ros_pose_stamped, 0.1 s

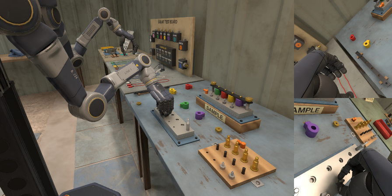R 478 -72 46, 1 0 -100, 45 -90 1, 0, tips 9 35 123, 18 56 124, 7 44 63, -10 41 57, -22 41 51. L 439 347 250, 0 0 -100, -98 18 0, 39, tips 15 -20 124, 21 -75 125, 4 -74 125, -12 -75 122, -27 -77 109. Base. Camera 204 -688 425, 28 87 -41, 94 -33 -5
right_pose: {position: {x: 0.4780, y: -0.0723, z: 0.0462}, orientation: {x: 0.973, y: 0.229, z: 0.004, w: 0.002}}
right_gripper: {position: 0.0000}
right_thumb: {thumb_x: 0.0095, thumb_y: 0.0351, thumb_z: 0.1225}
right_index: {index_x: 0.0182, index_y: 0.0557, index_z: 0.1236}
right_middle: {middle_x: 0.0066, middle_y: 0.0444, middle_z: 0.0634}
right_ring: {ring_x: -0.0100, ring_y: 0.0411, ring_z: 0.0566}
right_little: {little_x: -0.0217, little_y: 0.0410, little_z: 0.0514}
left_pose: {position: {x: 0.4392, y: 0.3469, z: 0.2503}, orientation: {x: -0.640, y: 0.768, z: 0.001, w: 0.001}}
left_gripper: {position: 0.0393}
left_thumb: {thumb_x: 0.0146, thumb_y: -0.0199, thumb_z: 0.1244}
left_index: {index_x: 0.0209, index_y: -0.0745, index_z: 0.1250}
left_middle: {middle_x: 0.0041, middle_y: -0.0740, middle_z: 0.1251}
left_ring: {ring_x: -0.0124, ring_y: -0.0751, ring_z: 0.1217}
left_little: {little_x: -0.0273, little_y: -0.0774, little_z: 0.1094}
base: {forward: 0.0000, left: 0.0000, turn_left: 0.000}

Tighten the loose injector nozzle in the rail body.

right_pose: {position: {x: 0.4752, y: -0.0737, z: 0.0444}, orientation: {x: 0.973, y: 0.229, z: 0.000, w: 0.001}}
right_thumb: {thumb_x: 0.0187, thumb_y: 0.0483, thumb_z: 0.1185}
right_index: {index_x: 0.0182, index_y: 0.0459, index_z: 0.1195}
right_middle: {middle_x: 0.0066, middle_y: 0.0449, middle_z: 0.0628}
right_ring: {ring_x: -0.0106, ring_y: 0.0423, ring_z: 0.0560}
right_little: {little_x: -0.0214, little_y: 0.0414, little_z: 0.0513}
left_pose: {position: {x: 0.4383, y: 0.3465, z: 0.2508}, orientation: {x: -0.641, y: 0.768, z: 0.001, w: 0.001}}
left_thumb: {thumb_x: 0.0150, thumb_y: -0.0202, thumb_z: 0.1243}
left_index: {index_x: 0.0209, index_y: -0.0746, index_z: 0.1250}
left_middle: {middle_x: 0.0041, middle_y: -0.0742, middle_z: 0.1251}
left_little: {little_x: -0.0272, little_y: -0.0778, little_z: 0.1094}
base: {forward: -0.0001, left: 0.0000, turn_left: 0.000}
